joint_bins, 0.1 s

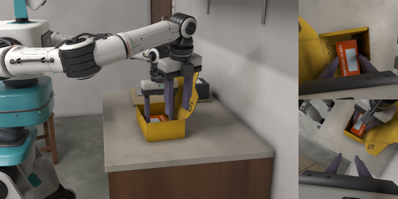R joints 97 43 -85 69 -79 97 -86, 557 -278 996, -1 18 -98, 91 40 6, 55. L joints 84 -12 -85 43 -98 90 -31, 536 -77 870, 0 0 -100, -100 -7 0, 78. Torso joints 337. Base. Camera 342 -1226 1337, 13 94 -31, 99 -14 -2

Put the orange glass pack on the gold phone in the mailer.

128 128 128 128 128 128 128 109 128 128 128 128 128 128 128 180 128 128 128 128
